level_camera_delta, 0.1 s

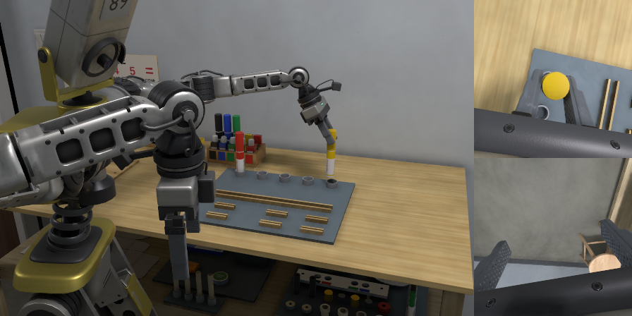R -86 397 629, 0 100 0, 6 0 100, 110. L 263 539 1421, 46 87 -18, -35 0 -94, 26. Base. Camera 1524, -1 38 92, 100 4 0

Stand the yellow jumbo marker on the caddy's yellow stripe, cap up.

R500500500 L470478529500500500491 B500500500
